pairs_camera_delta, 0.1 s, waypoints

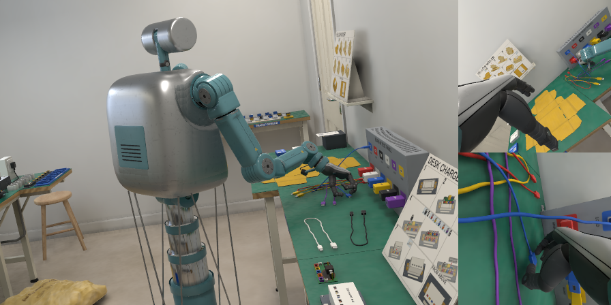R 441 162 2011, 27 91 -32, 95 -20 24, 13, tips 17 27 107, 17 67 108, 7 44 74. L -37 -208 2325, 40 90 18, -92 39 9, 96, tips 15 12 123, 21 -106 124, 4 -106 125. Base. Camera 1424, -15 -97 -20

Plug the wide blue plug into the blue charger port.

R: position x=+3 y=+7 z=+3 rotation rx=+0.2 ry=+0.0 rz=+0.1 grip=+1 thumb thumb_x=+0 thumb_y=+0 thumb_z=+0 index index_x=+0 index_y=+1 index_z=+0 middle middle_x=+0 middle_y=+0 middle_z=+0 | L: position x=+0 y=+0 z=+0 | base forward=+0 left=+0 turn_left=+0.0
